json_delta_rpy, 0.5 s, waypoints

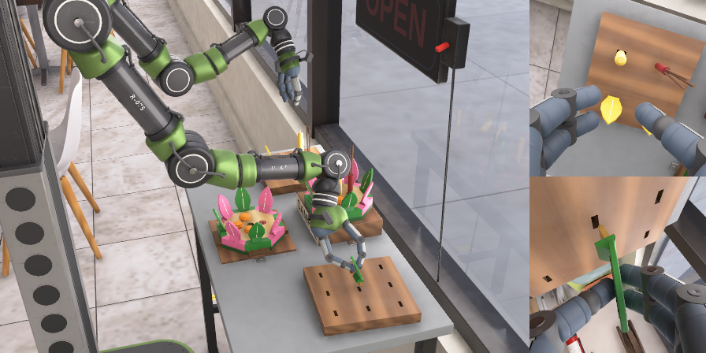R 592 -351 100, 30 -72 -63, 91 2 41, 0, tips 0 -9 145, 12 8 147, -12 9 146. L 631 294 239, 9 5 -100, 20 -98 -3, 28, tips 0 23 146, 12 -22 147, -12 -22 147. Base. Camera 159 -1406 986, 19 85 -50, 97 -24 -4

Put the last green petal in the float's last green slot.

{"right": {"position": {"x": -15.0, "y": 49.9, "z": 79.2}, "rotation": {"roll": -0.5, "pitch": -0.1, "yaw": 33.6}, "thumb": {"thumb_x": 0.0, "thumb_y": 10.0, "thumb_z": -4.4}, "index": {"index_x": 0.0, "index_y": -8.5, "index_z": -3.4}, "middle": {"middle_x": 0.0, "middle_y": -6.5, "middle_z": -2.7}}, "left": {"position": {"x": 32.9, "y": 3.0, "z": -87.5}, "rotation": {"roll": 0.2, "pitch": 5.5, "yaw": -3.4}, "thumb": {"thumb_x": 0.0, "thumb_y": -0.4, "thumb_z": 0.1}, "index": {"index_x": 0.0, "index_y": -0.3, "index_z": -0.5}, "middle": {"middle_x": 0.0, "middle_y": -0.3, "middle_z": -0.5}}, "base": {"forward": -0.2, "left": 0.0, "turn_left": 0.0}}
